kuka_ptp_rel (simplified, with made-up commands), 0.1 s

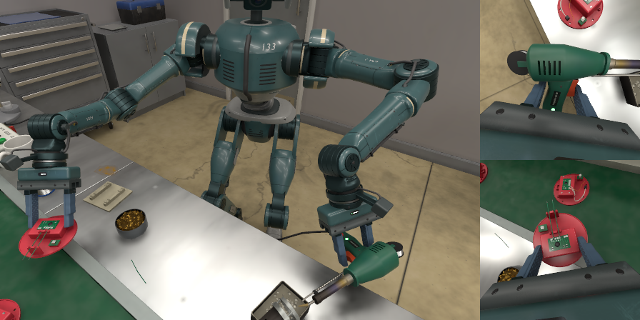R joints 61 32 -35 61 -128 72 -6, 700 -306 835, 57 18 -80, 28 -96 -1, 67. L joints 100 45 -115 84 -109 73 76, 587 349 805, 30 34 -89, 54 -83 -14, 51. Torso joints 266. Base. Camera 989 207 1310, -78 -21 -59, -26 97 0

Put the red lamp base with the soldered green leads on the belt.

R: PTP_REL {A1 0.09, A2 -0.70, A3 1.31, A4 -2.62, A5 -3.14, A6 -0.92, A7 1.81}
R: GRIP(64.8)
L: PTP_REL {A1 -0.07, A2 0.01, A3 -0.02, A4 0.00, A5 -0.05, A6 -0.08, A7 0.04}
L: GRIP(41.0)
